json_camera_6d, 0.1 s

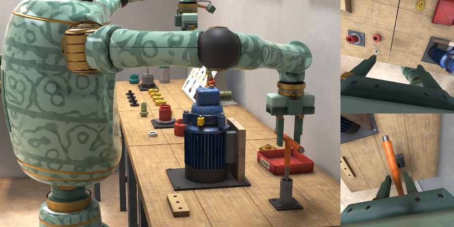R 300 70 1440, 0 97 23, 99 -3 15, 34. L 59 -218 1916, 0 97 24, 14 23 -96, 110. Base. Camera 582, -1 -97 -23
{"right": {"position": [0.300, 0.070, 1.440], "rotation": [-0.148, -0.228, 0.962, 0.989, -0.030, 0.145], "gripper": 0.034}, "left": {"position": [0.059, -0.218, 1.916], "rotation": [0.990, -0.036, 0.134, 0.139, 0.232, -0.963], "gripper": 0.110}, "base": [0.000, 0.000, 0.000]}

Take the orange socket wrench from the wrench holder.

{"right": {"position": [0.299, 0.095, 1.446], "rotation": [-0.147, -0.229, 0.962, 0.989, -0.035, 0.143], "gripper": 0.032}, "left": {"position": [0.059, -0.218, 1.915], "rotation": [0.990, -0.036, 0.134, 0.139, 0.232, -0.963], "gripper": 0.110}, "base": [0.000, 0.000, 0.000]}
